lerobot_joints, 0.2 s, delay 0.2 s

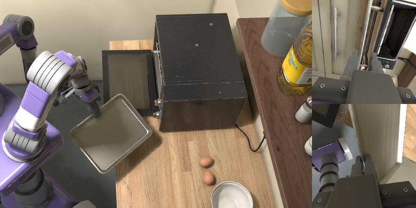R joints -22 13 -12 141 -53 52 59, 285 -230 189, -3 -38 -92, -9 -92 38, 9. L joints 15 89 -3 113 -54 -89 58, 423 -14 -7, 73 -69 -4, 3 -3 100, 28. Torso joints 359. Camera -217 -840 1545, 43 29 -85, 64 -77 6
{"right_j1.pos": -21.7, "right_j2.pos": 13.0, "right_j3.pos": -11.7, "right_j4.pos": 141.4, "right_j5.pos": -53.0, "right_j6.pos": 51.5, "right_j7.pos": 59.3, "right_grip.pos": 9, "left_j1.pos": 15.4, "left_j2.pos": 88.8, "left_j3.pos": -2.7, "left_j4.pos": 113.3, "left_j5.pos": -54.4, "left_j6.pos": -89.1, "left_j7.pos": 58.1, "left_grip.pos": 30, "t1.pos": 359.1}

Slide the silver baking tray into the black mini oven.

{"right_j1.pos": -29.2, "right_j2.pos": 19.2, "right_j3.pos": -2.8, "right_j4.pos": 133.4, "right_j5.pos": -48.2, "right_j6.pos": 55.7, "right_j7.pos": 52.1, "right_grip.pos": 0, "left_j1.pos": 15.4, "left_j2.pos": 88.8, "left_j3.pos": -2.7, "left_j4.pos": 113.3, "left_j5.pos": -54.4, "left_j6.pos": -89.1, "left_j7.pos": 58.1, "left_grip.pos": 30, "t1.pos": 359.2}
